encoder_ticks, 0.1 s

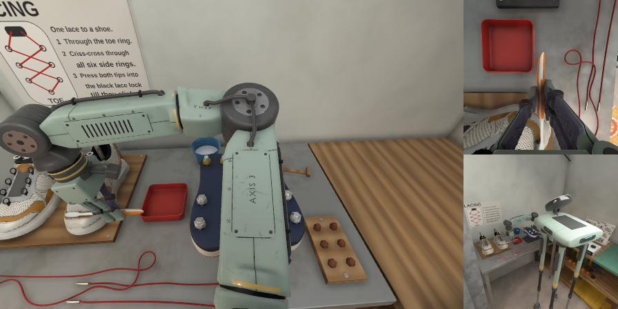R joints 4 111 -85 109 112 -98 6, 506 322 87, 5 -19 -98, -99 -17 -1, 11. Torso joints 599. Base. Head 6 40. Camera 241 9 519, 76 8 -64, 10 -99 0
2093,3316,1079,3292,3325,929,2119,11,599,0,0,2048,2114,2503

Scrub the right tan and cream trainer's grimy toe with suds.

2091,3315,1078,3290,3320,914,2087,0,599,0,0,2048,2113,2502
